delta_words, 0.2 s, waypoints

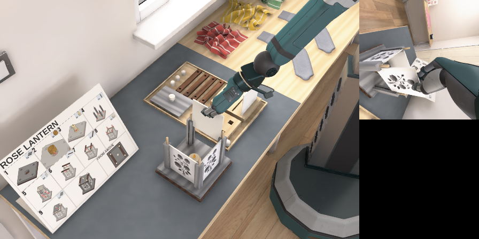R 87 928 802, -47 81 35, -62 -2 -78, 1, tips 15 39 125, 24 55 126, 7 55 125. Base. Camera 1197, -1 77 64, 100 1 0

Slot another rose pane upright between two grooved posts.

R down 24 tipaway 0 close 1t500504499i499497499m500498500 B500500500
